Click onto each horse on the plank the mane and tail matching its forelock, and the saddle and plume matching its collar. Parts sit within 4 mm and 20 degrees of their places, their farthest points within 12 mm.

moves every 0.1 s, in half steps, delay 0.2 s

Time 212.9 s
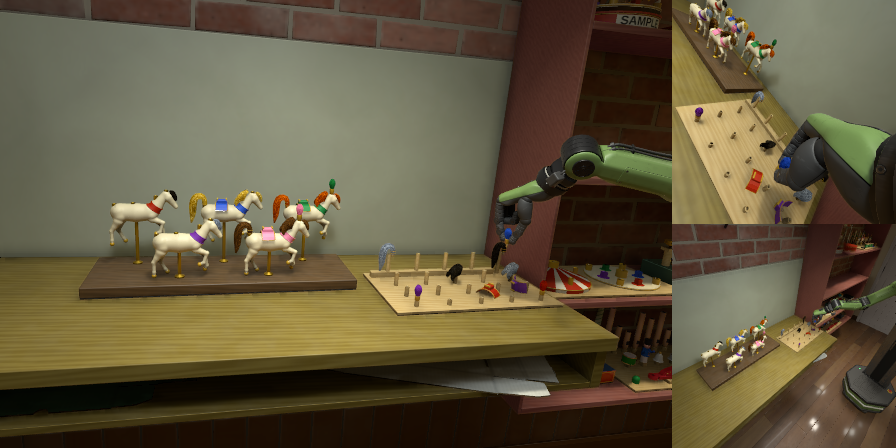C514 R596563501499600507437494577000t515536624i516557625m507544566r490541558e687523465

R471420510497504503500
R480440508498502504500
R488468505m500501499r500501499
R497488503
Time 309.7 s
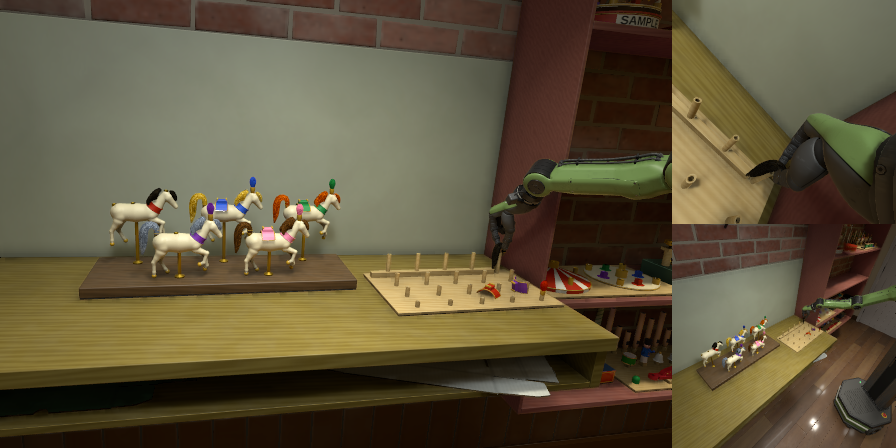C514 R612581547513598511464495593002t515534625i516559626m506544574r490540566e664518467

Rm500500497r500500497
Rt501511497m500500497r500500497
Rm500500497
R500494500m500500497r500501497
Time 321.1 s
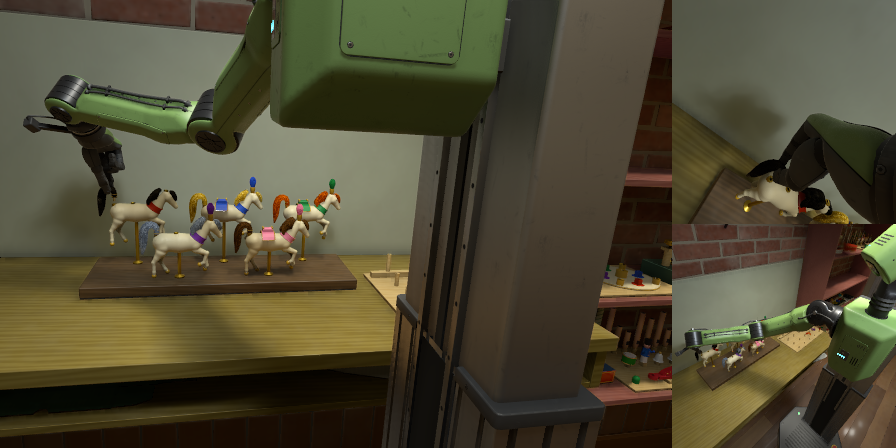C514 R379553508516598514484488598002t516535625i516558625m507545563r490543555e449513465

hold
R499504498499500498500
R499508498495500496500
R499512498
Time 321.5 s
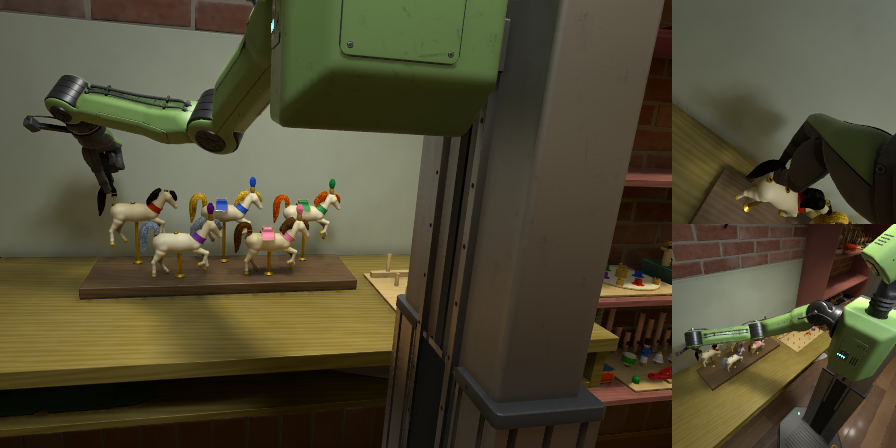C514 R379553508516598514484488598002t515535624i516558625m507545563r490543555e449513465

R499512498
R501512497
R502512496500498500500
R502512496
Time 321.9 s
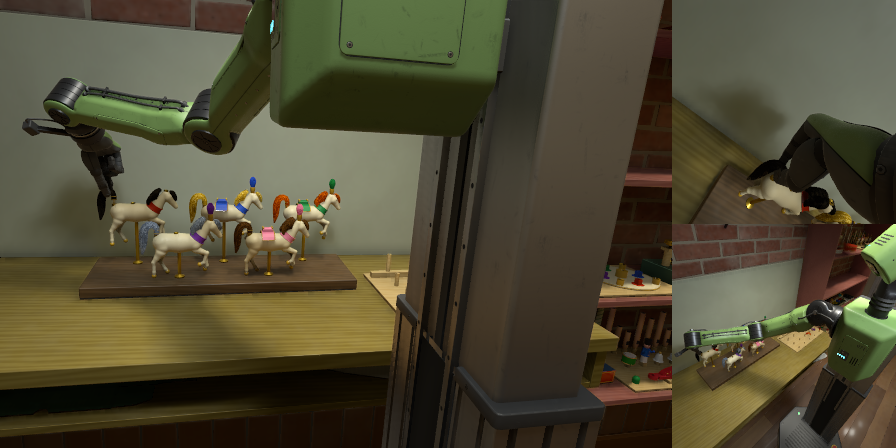C514 R378555508518598512483491598001t515536624i516558625m507545563r490543555e447513464

hold
Rt501508498
hold
hold
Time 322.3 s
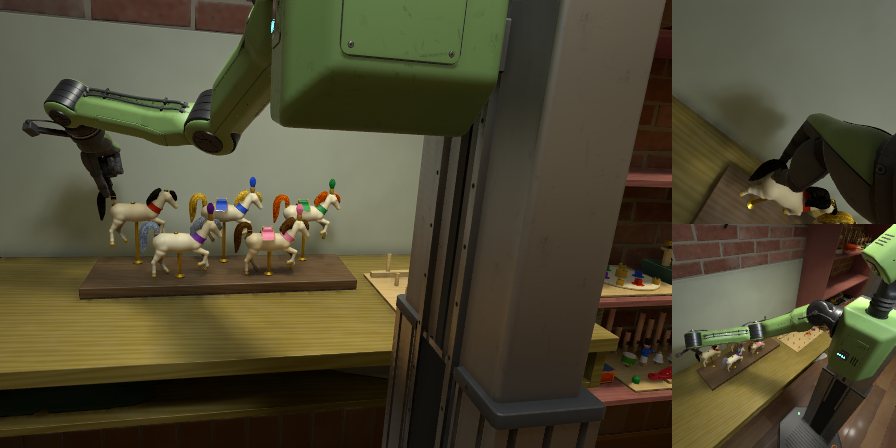C514 R378555508517598513483490598001t516536624i516559625m507545563r490543555e448513463

R504506499502502503500
R506502498506502505500
R506492498
R503484501
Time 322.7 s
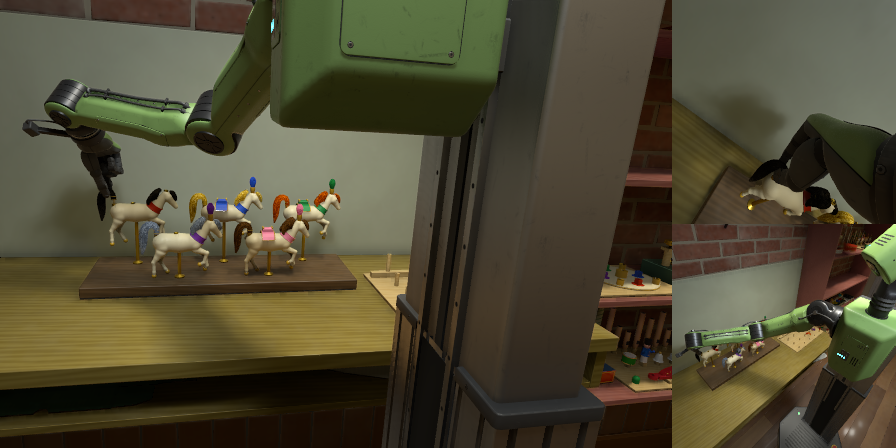C514 R378555508515598514483489598001t516536624i516559625m507545563r490543555e448513464

hold
R500494500t501510497i502489496
hold
hold
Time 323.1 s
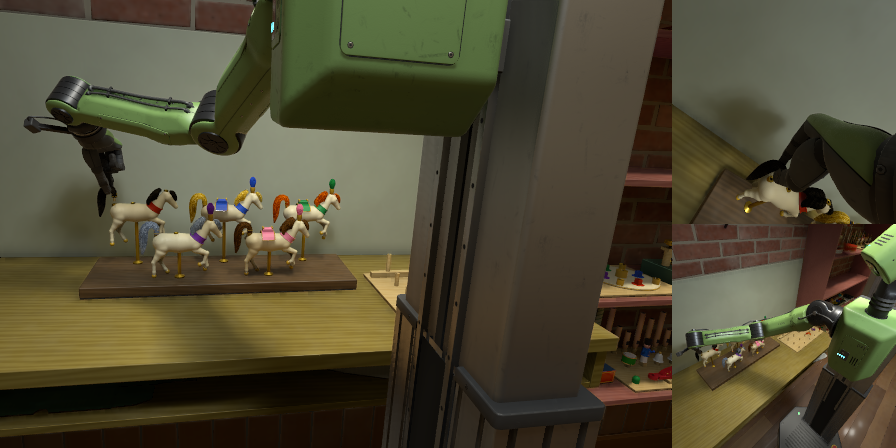C514 R379553508515598515484487598002t515535624i516558625m507545563r490543555e450513465

R500498500
hold
hold
R497504502499498498500
R495508506498496497500
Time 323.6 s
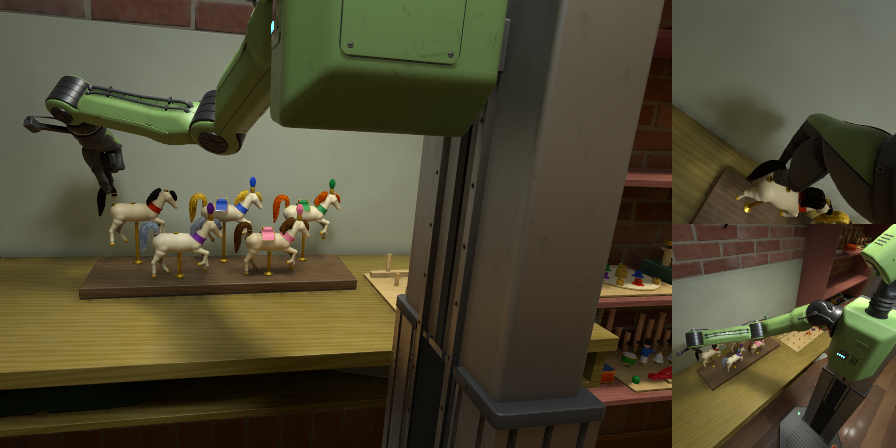C514 R379553508515598515484487598002t515535624i516558625m507545563r490543555e450513465

R495512503
R500512500499498498500
R502512496500498500500
R501512494
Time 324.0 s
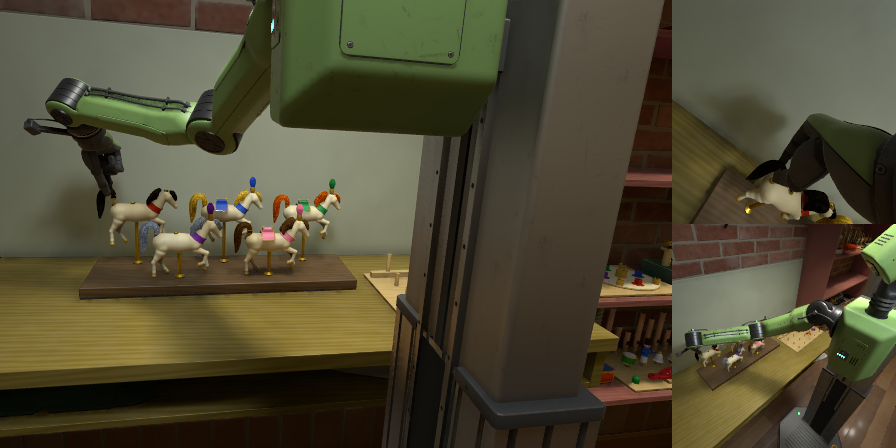C514 R378555509516598514482489598002t515535624i516558625m507545563r490543555e449513464

hold
hold
R500502500
hold
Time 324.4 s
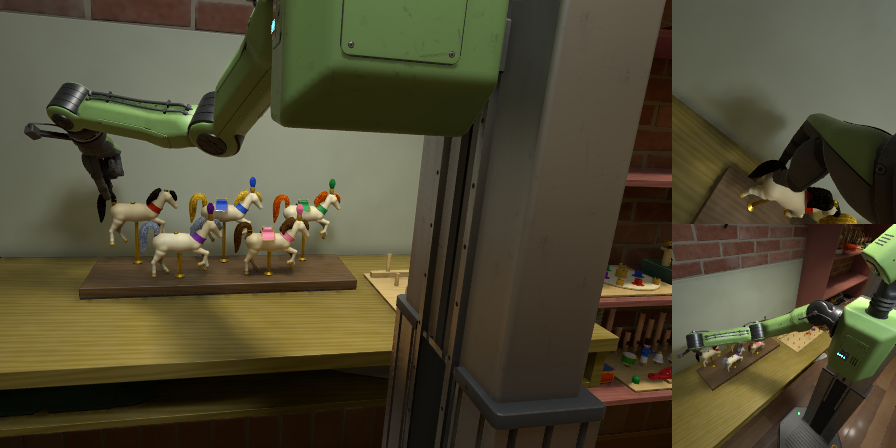C514 R378556508516598514481489597002t516535624i516558625m507545563r490543555e449514464

Rt501508497i501492497
Rt500503499i500497499
Rt500499500i500501500
Rt500498500i500502500
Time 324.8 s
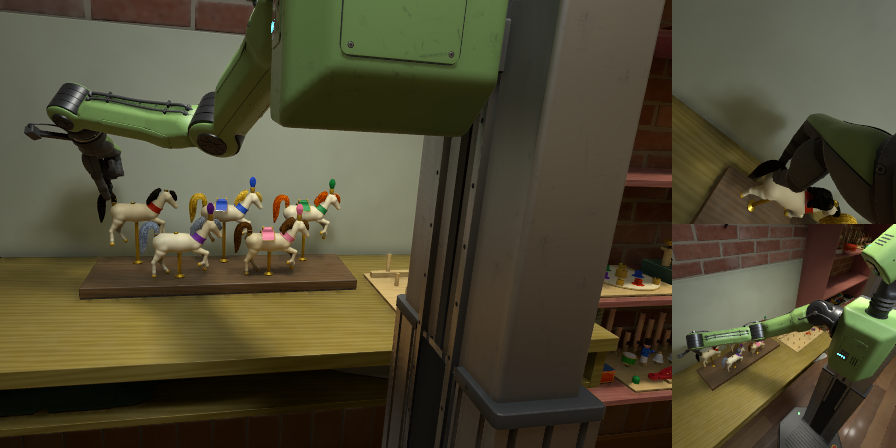C514 R378557508516598514481489597002t516534624i516558625m507545563r490543555e449514464

Rt500497500i500503500
Rt500496500i500504500
Rt500497500
Ri499502500m500498503r500498504
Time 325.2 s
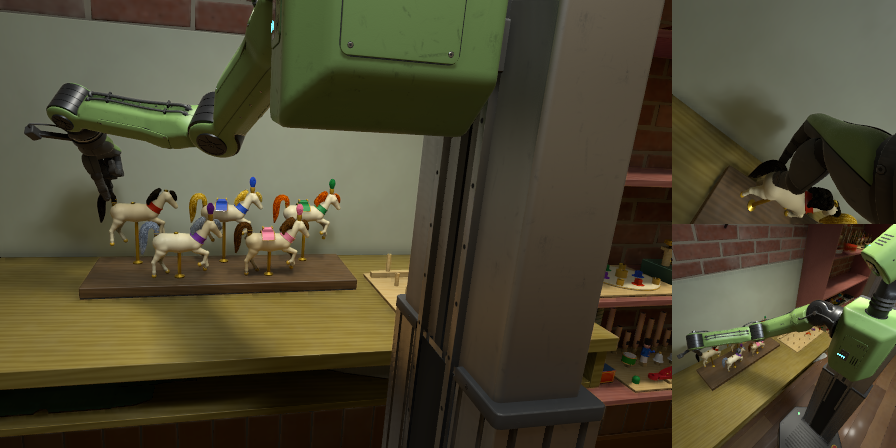C514 R378557508516598514481489598006t515532624i516560625m507545563r490543555e449514464

R500496500i499501500m500499503r500497506
R505484497502502499500m500499507r500498508
R509472496503502498500i500501500m500501505
R508476497m500500504r500500504
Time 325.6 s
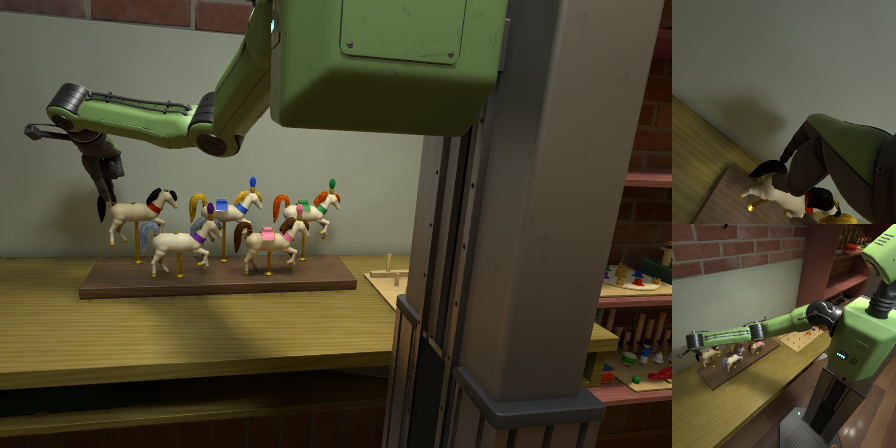C514 R378556508516598514481489598009t515529624i515564625m507544566r490541560e449514464

Rm500500502
Rm499500502r500500502
Rm499500502
Rt500504500i500497500m500500503
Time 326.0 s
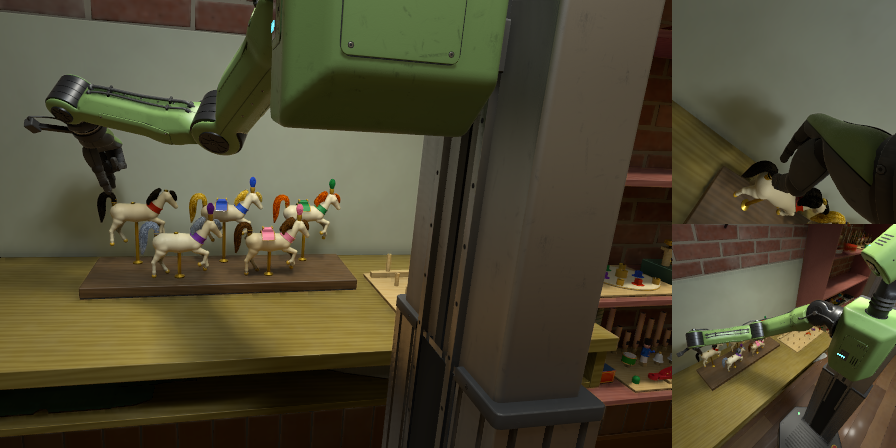C514 R379553508517597516482487597010t515529624i515565625m507544571r490540565e450513465

R500500500500500500500t500505500i500496500
Ri500496500m500500502
Rt499504500i500496500
Rt500504500i501496500
Rt500504500i501496500
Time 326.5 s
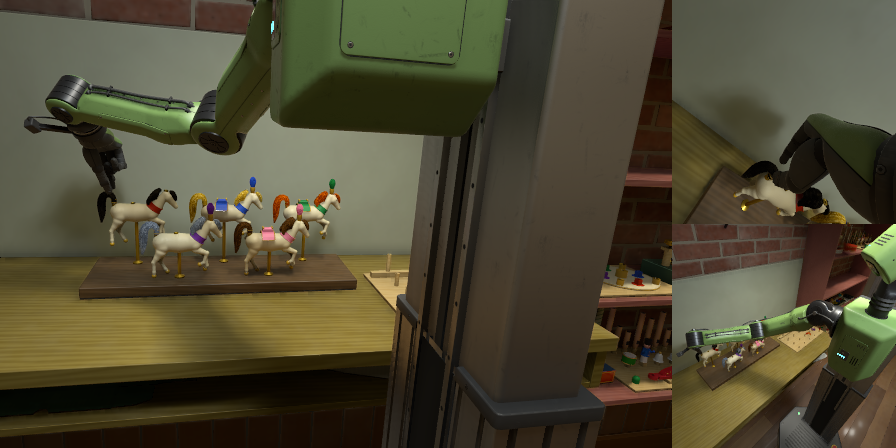C514 R379553508517597516482487598004t515533624i515561625m506543574r490540566e450513465

Rt500504500i500495500
Rt500504500i500496500
Rt500504500i500495500
Rt500502500
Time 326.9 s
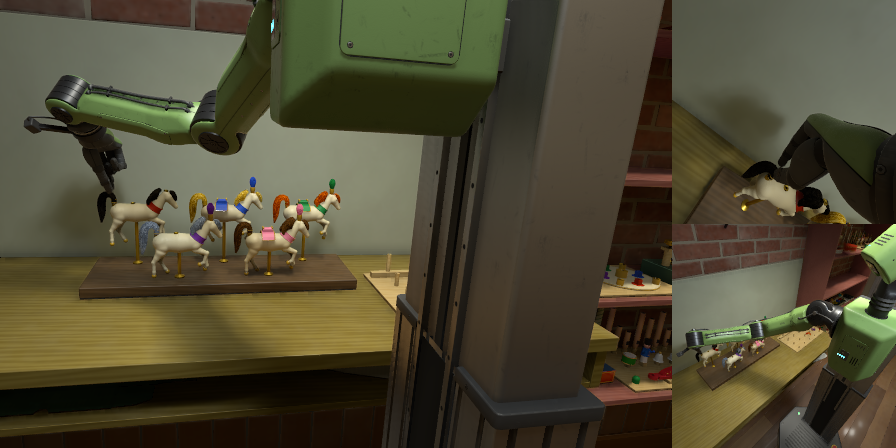C514 R379553508517597516482487598000t515538624i516557625m506543574r490540566e450513465

Rt500505498i501494498m500500499r500500499
R500506500t501511496i502489496m500500497r500500497
R501514502
R503524505t500505499i500496499m500500497r500500497
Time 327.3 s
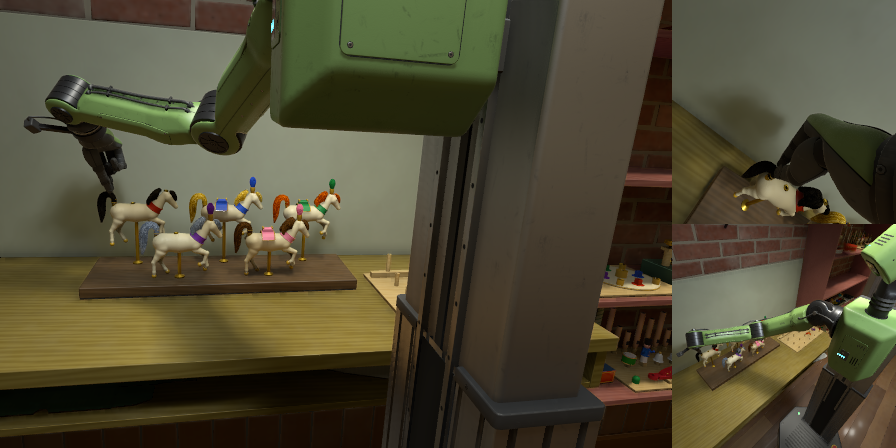C514 R379553508517597516482487598000t515540625i516553626m506543574r490540566e450513465

R505526507500500500500t500504499m500500497r500500497
R507532507t501509497i501491497m500500497
R507540510499500498500t502514495i503486494m500500497r500501497
R507540510t502514495i503485494m500500497r500501497
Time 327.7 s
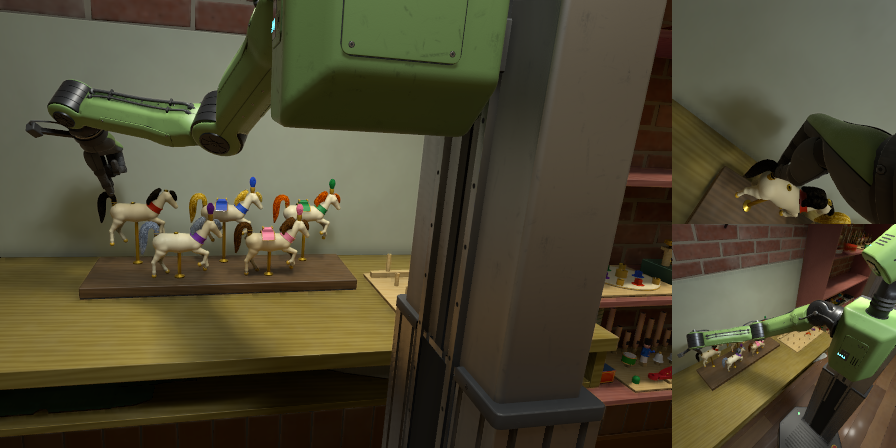C514 R379555508516597516481487597000t515542624i516552626m506544570r490541562e450513465

Rm500500497
Rm500500497r500501498
hold
Rm500501498r500501498
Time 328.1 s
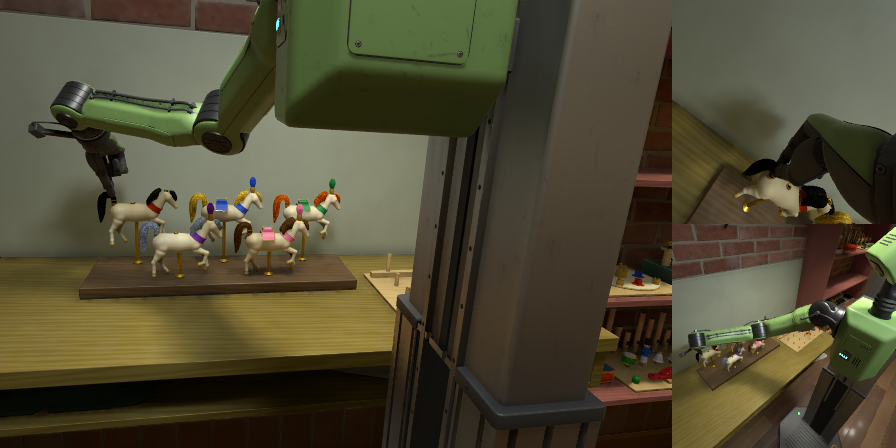C514 R380555508515597516481487597000t515541624i519551625m506544566r490541558e450514465

hold
R498520501
R494496495
R492490496m500501499
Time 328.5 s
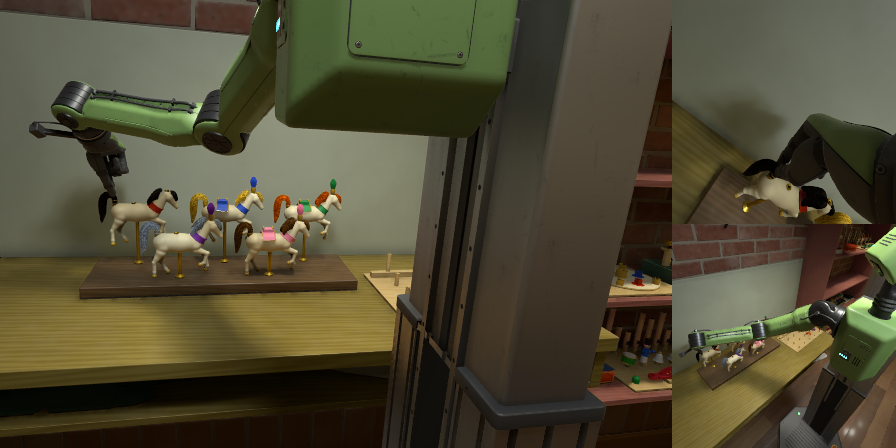C514 R380555509515597516482487597000t515541624i519551625m506544564r490543556e450514465

hold
R499494496500500500500
hold
R500498500
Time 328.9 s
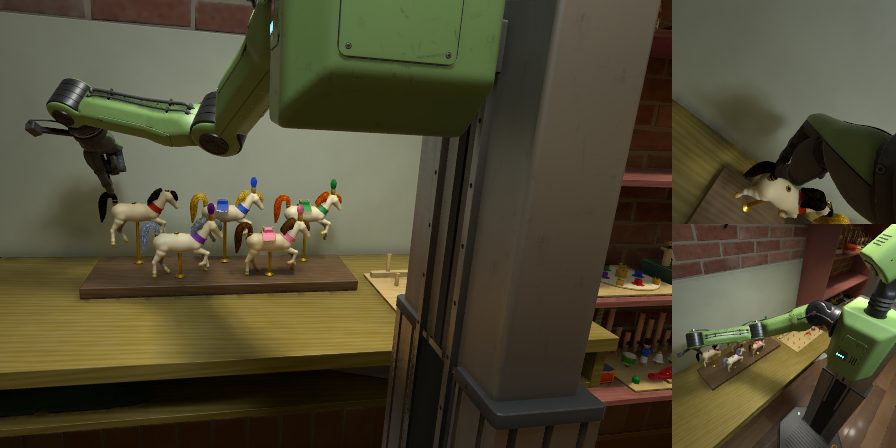C514 R379554508517597516482488598000t515542624i519551626m506545563r490543556e450513465

R498486501t501507497i499492496m500499502r500500501
R499468498502500499500t500491500i497508500m500499505r500499505
R492462474502494499500t500479501i498517500m500498508r500498508
R484468445500486500500t500477501i497523500m500500507r500500507
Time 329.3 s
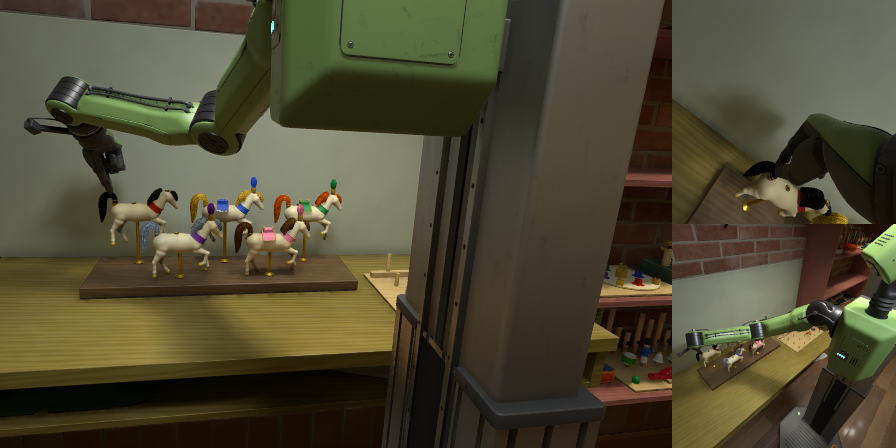C514 R379553508517597516482488598000t515542624i519551626m506545563r490543556e450513465

R478482423497478502500i498519500m500499506r500499505
R474494413496474505500
R473500414495472506500m500500502
R475502418496474508500m500500501
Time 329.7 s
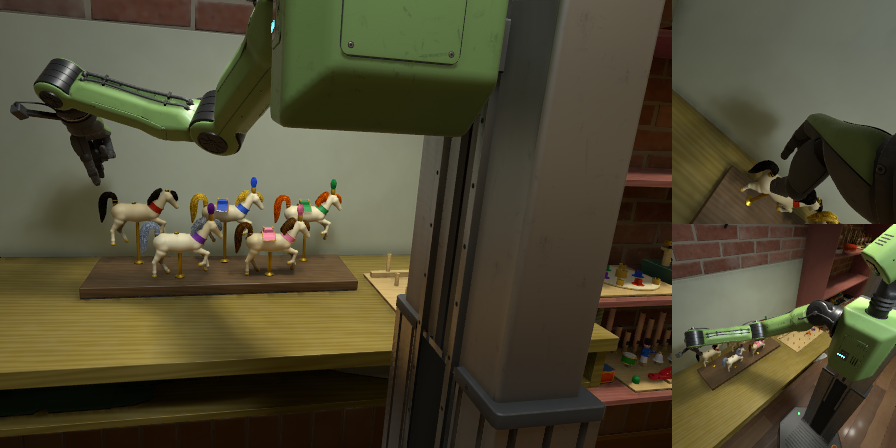C514 R376546498515597517473488595023t515520625i515573625m506544572r490541564e450514464

R479500434496480508500
R483500451496486505500
R489500474497492502500
R495502489
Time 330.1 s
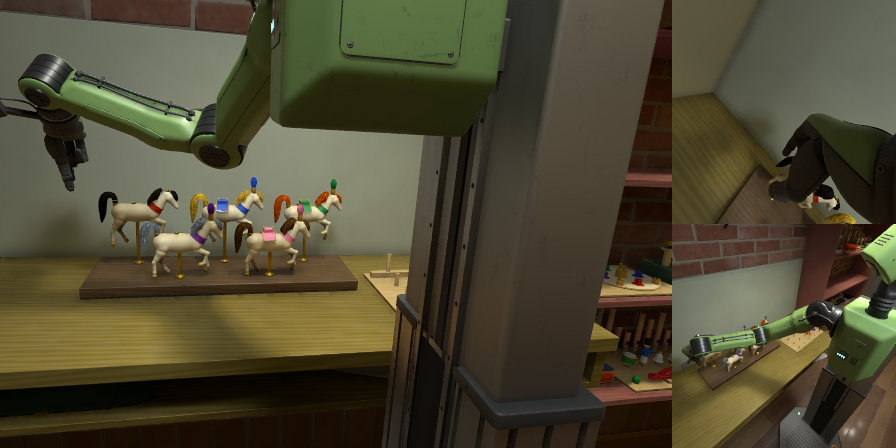C514 R371546482507598516457488589027t515518625i515577625m506543574r490540566e451519460

hold
hold
hold
B498500500
B494500500
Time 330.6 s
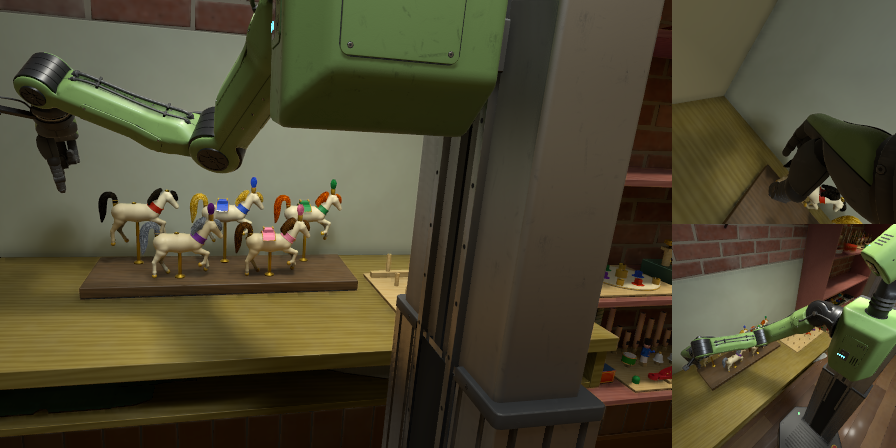C514 R370546479506599515454489588027t515518625i515577625m506543574r490540566e450520459

B488500500
B482500500
B476500500
B470500499
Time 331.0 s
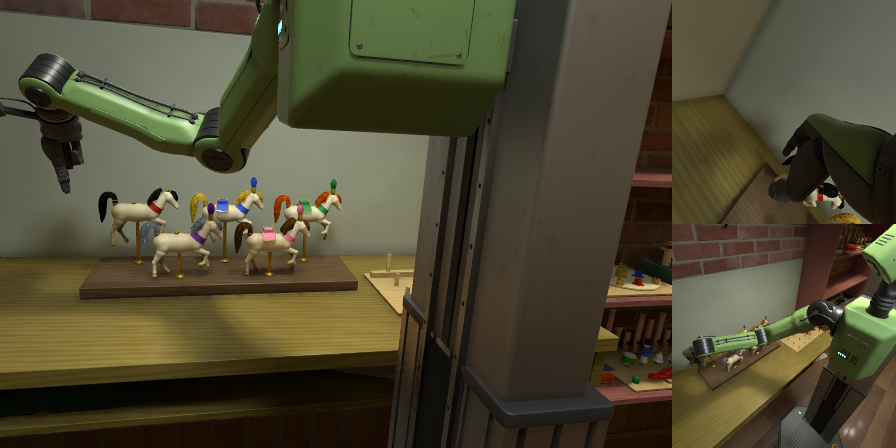C514 R372546479506599515454489588027t515518625i515577625m506543574r490540566e453520459

B465500499
B460500499
B456500500
B451500499
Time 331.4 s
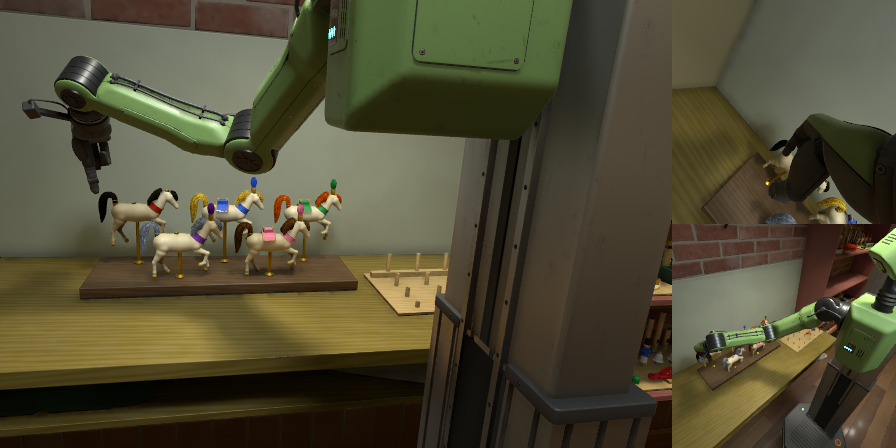C514 R386546482506599515454489588027t515518625i515577625m506543574r490540566e464520462

B447500499
B443500499
B439500499
B435500499
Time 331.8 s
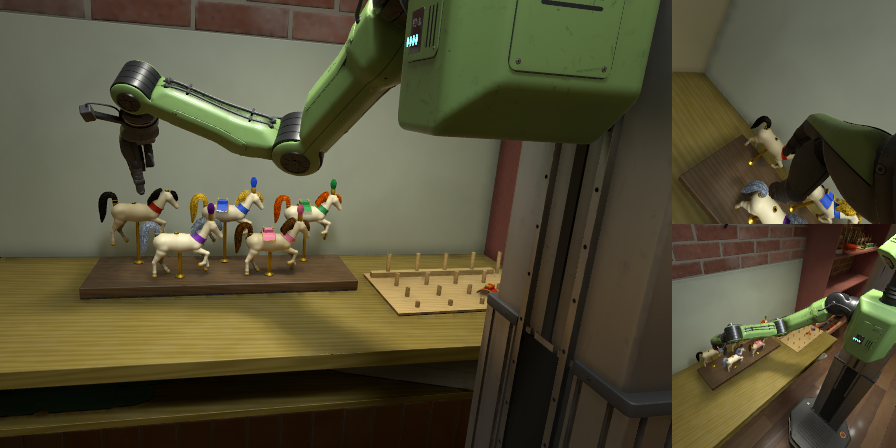C514 R407546487506599515454489588027t515518625i515577625m506543574r490540566e484520466

B432500498
B430500498
B428500498
B426500499
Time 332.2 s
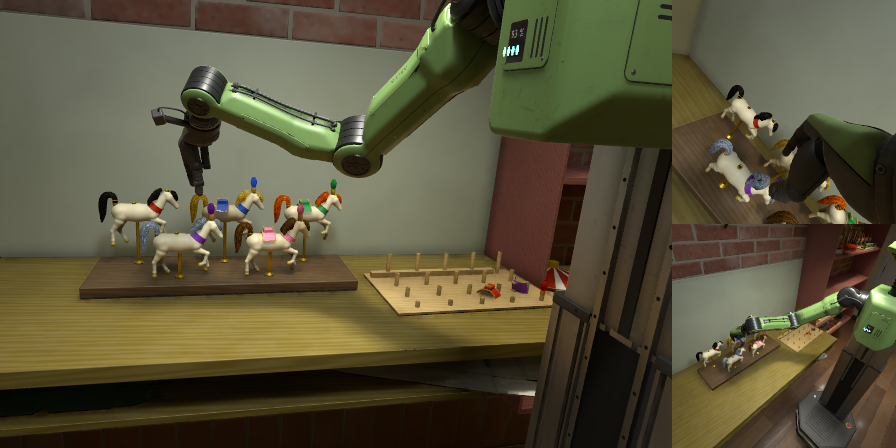C514 R434546493506599515455489588027t515518625i515577625m506543574r490540566e511520472

B425500499
B423500498
B423500498
B423500498
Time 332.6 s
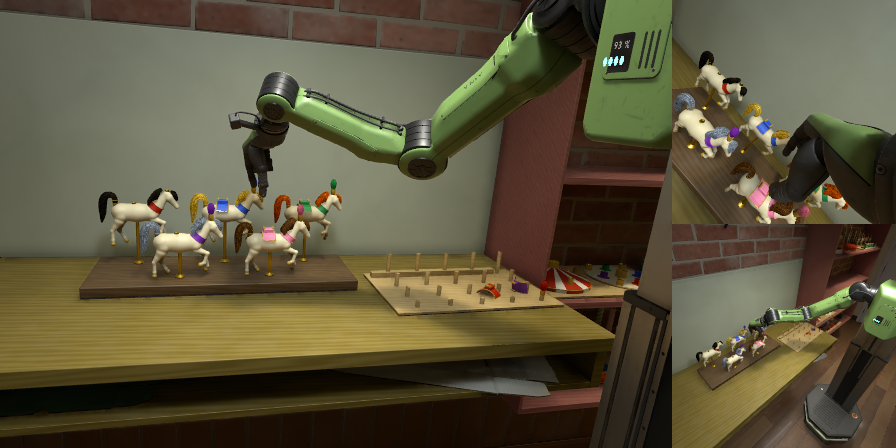C514 R465546500506599515455489589027t515518625i515577625m506543574r490540566e541520478

B423500498
R499500498 B423500498
B425500499
B426500499
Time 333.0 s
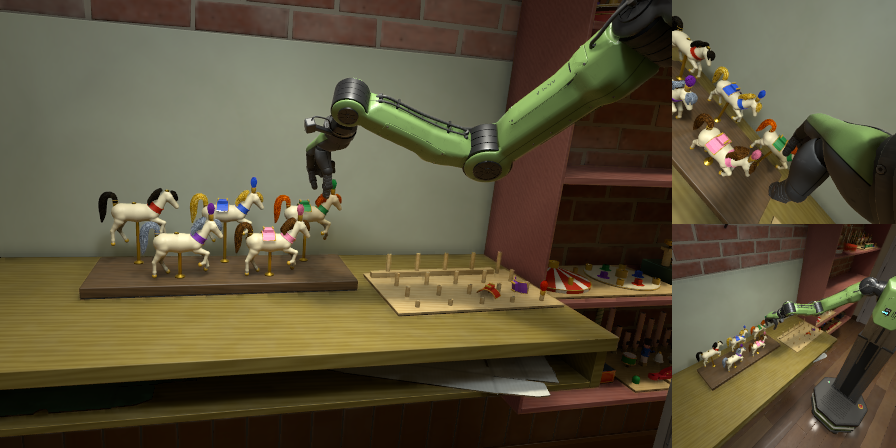C514 R497546507506599515455489589027t515518625i515577625m506543574r490540566e574520485

B428500498
B431500498
B434500498
B437500499
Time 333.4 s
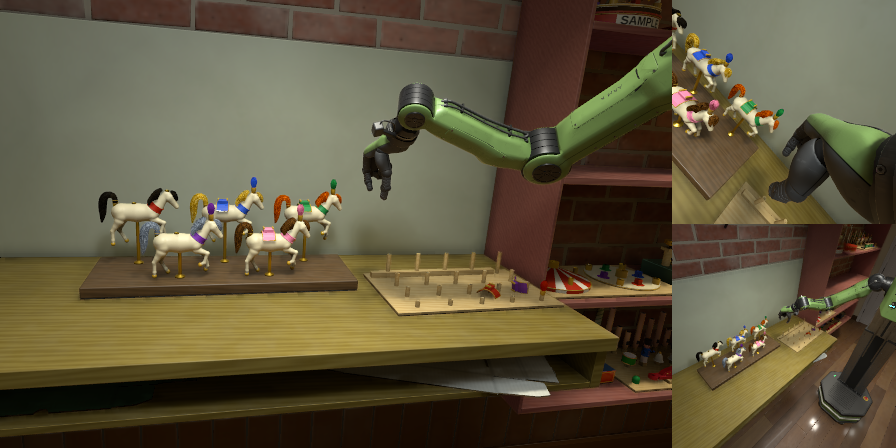C514 R525546512506599515456489589027t515518625i515577625m506543574r490540566e605520491

B440500499
B444500499
B448500499
B452500499
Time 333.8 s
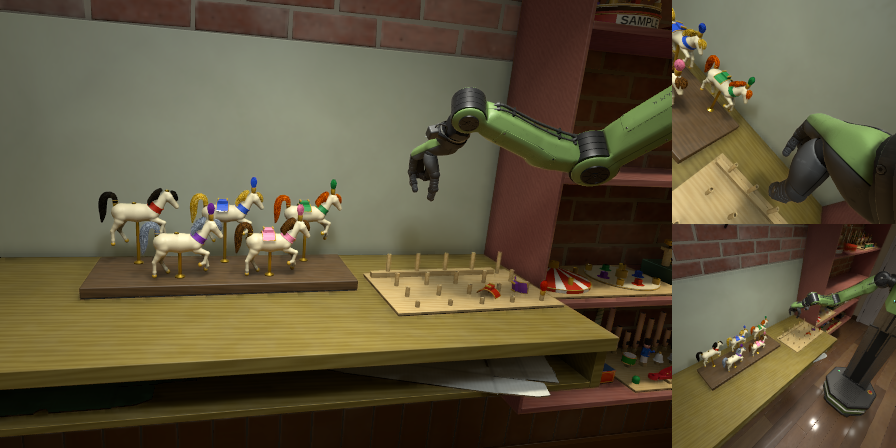C514 R554546519506599515456489589027t515518625i515577625m506543574r490540566e631520496

B457500499
B462500499
B468500499
B473500500
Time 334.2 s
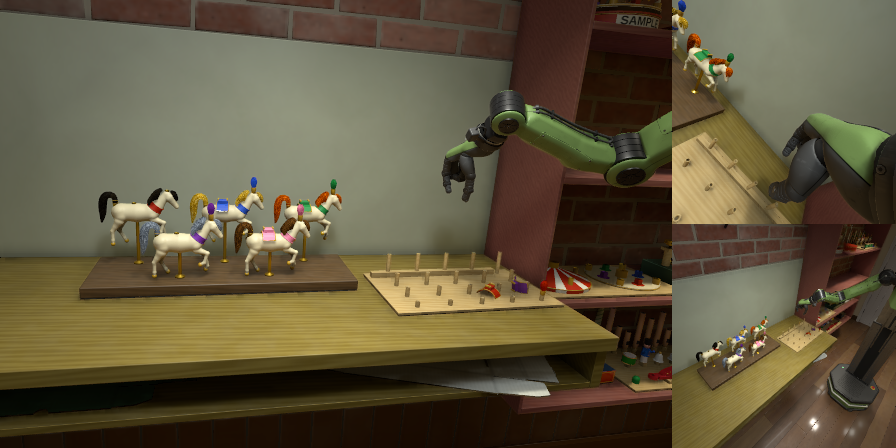C514 R574546523506599515456489589027t515518625i515577625m506543574r490540566e652520500

B478500500
B483500500
B489500500
hold
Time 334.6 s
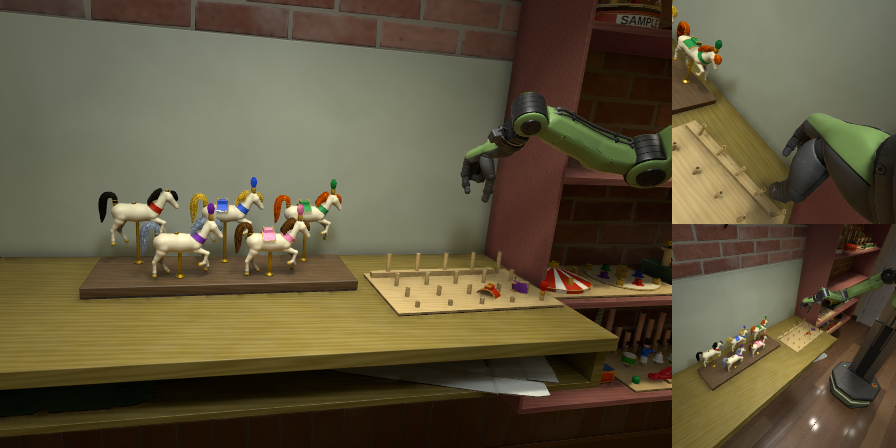C514 R585546525506599515456489589027t515518625i515577625m506543574r490540566e664520503

hold
hold
R502520489500494500500
R509540481500488500500
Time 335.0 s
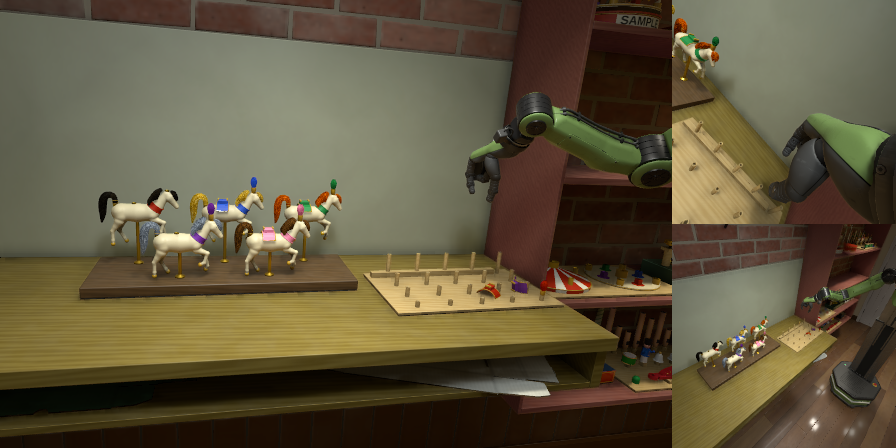C514 R586546525506599515456489589027t515518625i515577625m506543574r490540566e666520503

R515564469499482498500
R516580461497476500500
R515592457497474502500
R515592457494474505500
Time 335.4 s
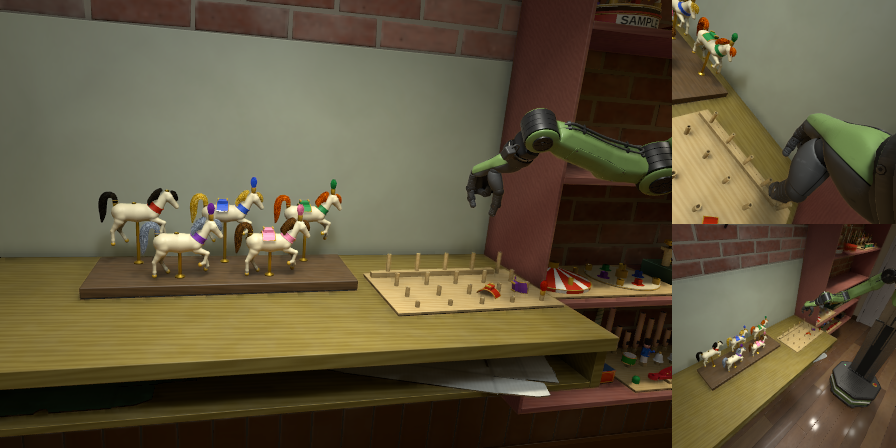C514 R588556521505599515448490585027t515518625i515577625m506543574r490540566e670523502

R517590455492476506500
R516584458490478507500
R512564469492484506500
R506542478494490505500
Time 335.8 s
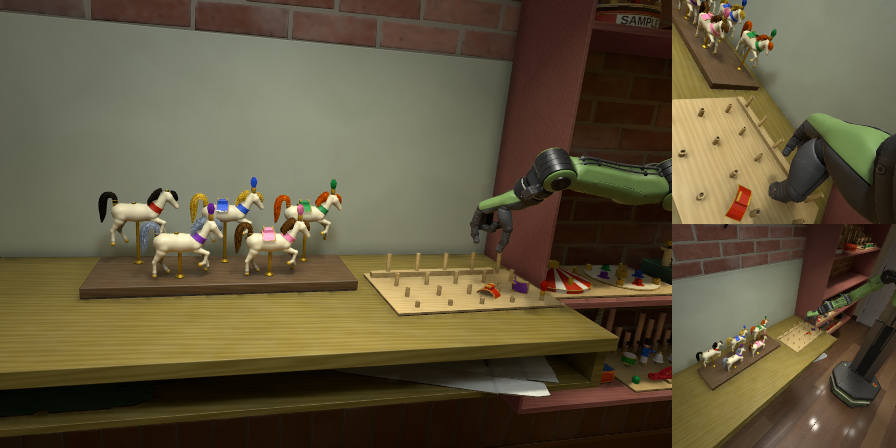C514 R591575512500599511433491574027t515518625i515577625m506543574r490540566e681531500

R503522488497494502500
R501512494
hold
R502502499
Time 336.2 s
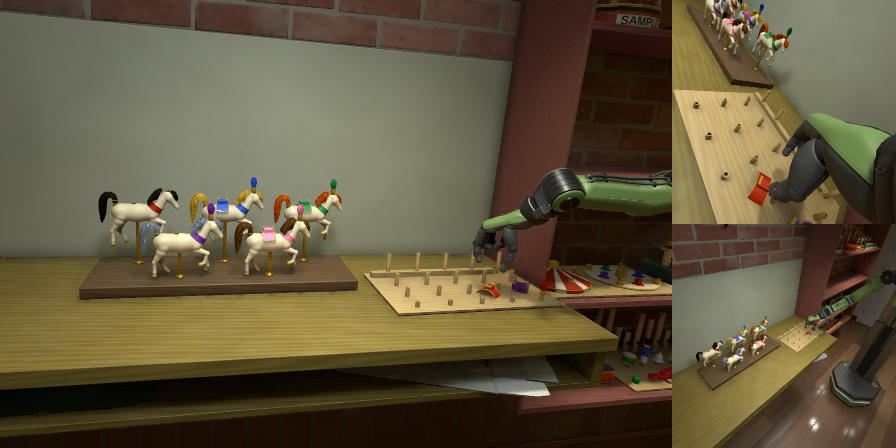C514 R593583508496600508429492570027t515518625i515577625m506543574r490540566e686534498

hold
hold
hold
R499500498
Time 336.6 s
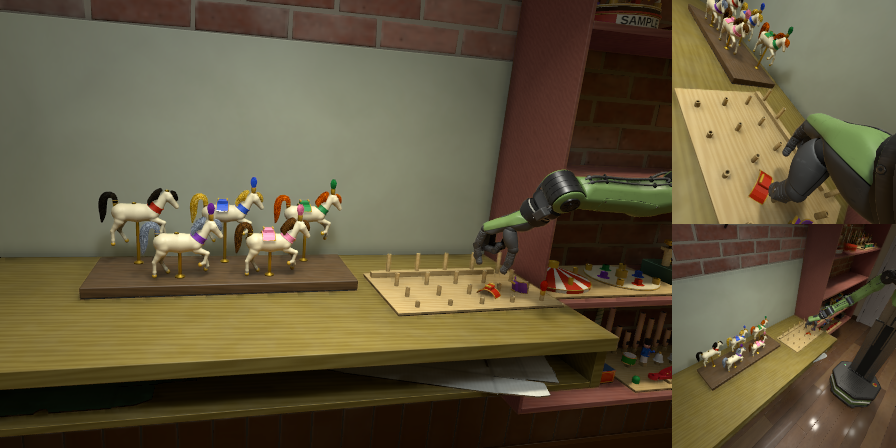C514 R593583508496600507429492570027t515518625i515577625m506543574r490540566e687534498

R499504498t500505500i500496500
R503520500498500501500t500506500i500495500
R506536501496498501500t500506499i500495500
R507548502494498499500t500506499i500495500
R504548502t500505500i500495500
R503538500497498500500t500503500i500495500
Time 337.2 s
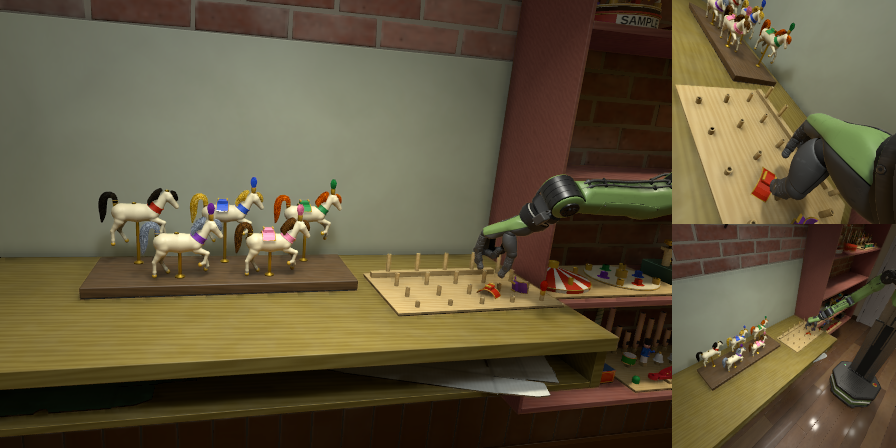C514 R593586508496600506428493569021t515522625i515573625m506543574r490540566e687534497

R500524500t500503500i500495500
R500510500500500500500t500504500i500495500
Ri500495500
Rt500504500i500495500
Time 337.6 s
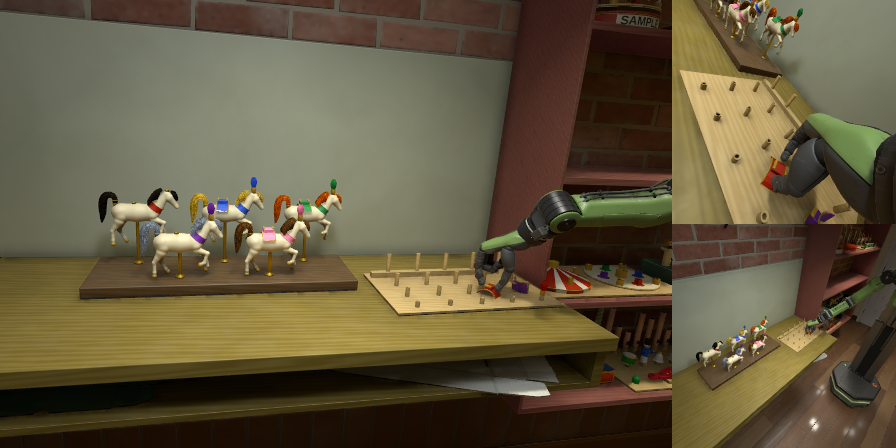C514 R594595508497600503427495568013t515528624i515567625m506543574r490540566e687536495

R500500500500500500500t500504500i500495500
Rt500504500i501495500
Rt500500499i500499500
Rt500504498i501495498
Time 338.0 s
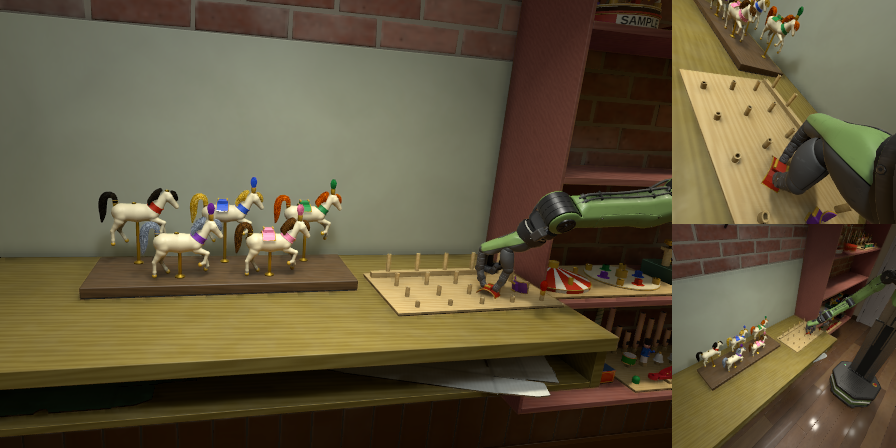C514 R594596508497600503427495569006t515532624i515562626m506543574r490540566e687536495

Rt501509497i502490496m500500497r500500497
R501500502t501513497i502488496
R503500500m500500497r500500497
R503500500m500500497r500500497
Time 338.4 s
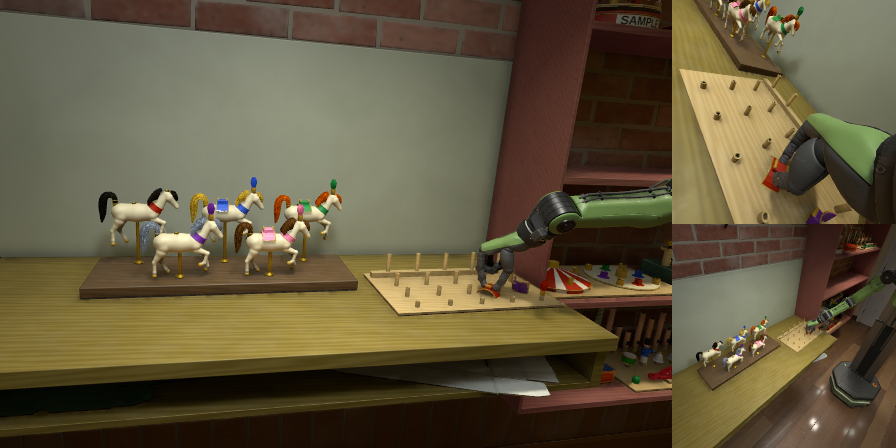C514 R594596508497600503427495569004t515532624i516559625m506543574r490540565e687536495

Rm500500497
Rm500500497r500500497
hold
R500496500m500500497r500501497
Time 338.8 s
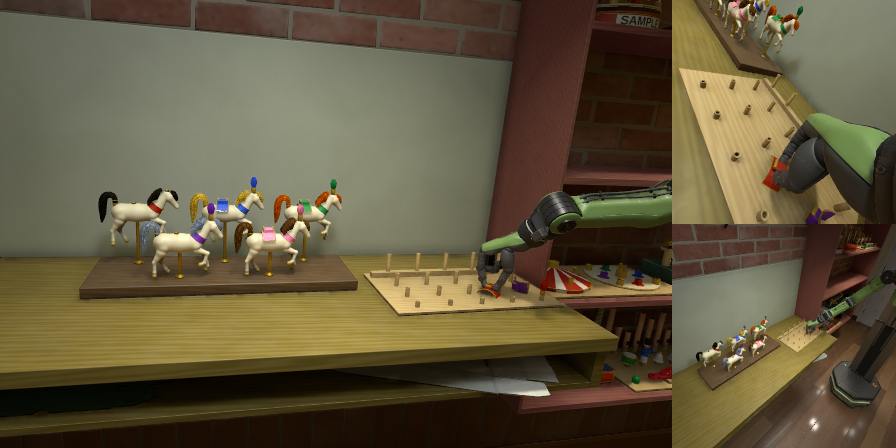C514 R594596508497600503427495569003t515534624i516560625m506544569r490540561e688536495

R500486500
R498474501503502500500
R500462500503502500500m500500497r500501498
R497444500506504501500
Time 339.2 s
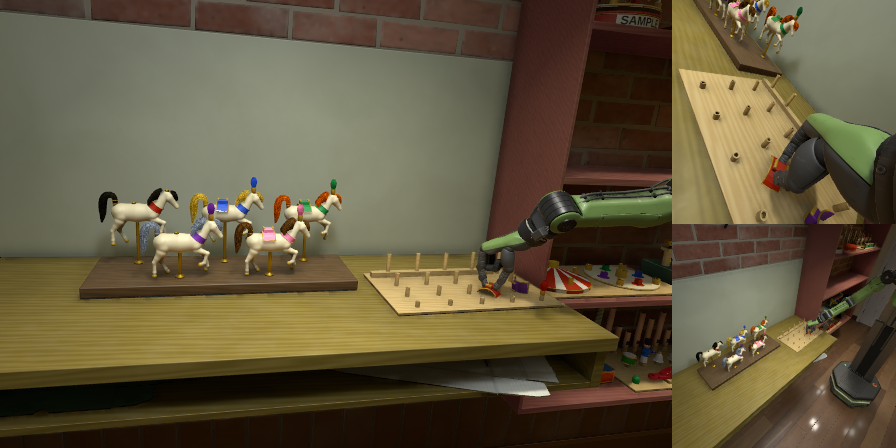C514 R594595508497600504428495569003t515534624i516560625m506544566r490541558e688536495

R492424506507506500500
R484406512509510498500t502511496m500501499r500501500
R476400518509516496500
R471398524508520497500
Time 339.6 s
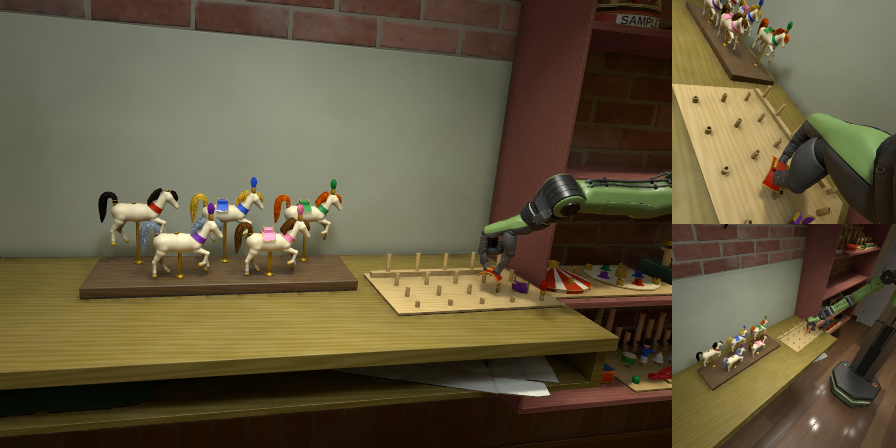C514 R594583509496600508430492571003t515534624i516560625m507544563r490542556e687533499

R470396527506522498500
R471396528504522499500
R473398527503522500500
R477410527501520502500
